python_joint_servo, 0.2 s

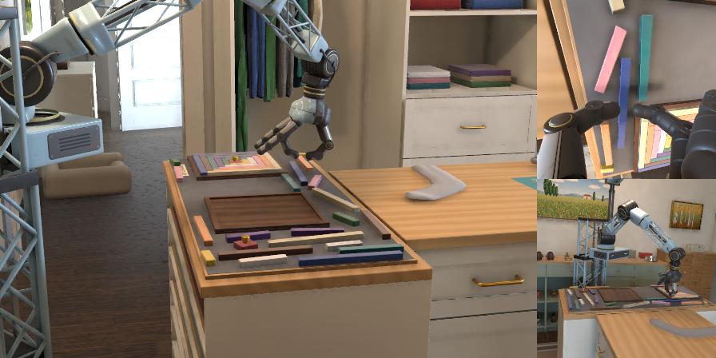R joints 39 58 33 79 -27 60 -139, 775 -241 73, -12 12 -98, -71 68 17, 18, tips 0 -22 158, 30 124 158, 0 19 160, -30 125 157. Torso joints 597. Base. Camera -917 -1480 575, 75 60 -26, 63 -78 0
arm.servo_j([0.687, 1.021, 0.571, 1.371, -0.466, 1.052, -2.425])
arm.gripper.move(0.018)
arm.move_thumb(0.000, -0.022, 0.158)
arm.move_index(0.030, 0.124, 0.158)
arm.move_middle(0.000, 0.019, 0.160)
arm.move_ring(-0.030, 0.125, 0.157)
torso.move(0.597)
base.move(0.000, 0.000, 0.000)

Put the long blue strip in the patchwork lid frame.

arm.servo_j([0.669, 1.038, 0.567, 1.355, -0.469, 1.049, -2.414])
arm.move_thumb(0.000, -0.021, 0.158)
arm.move_index(0.030, 0.125, 0.156)
arm.move_ring(-0.030, 0.124, 0.157)
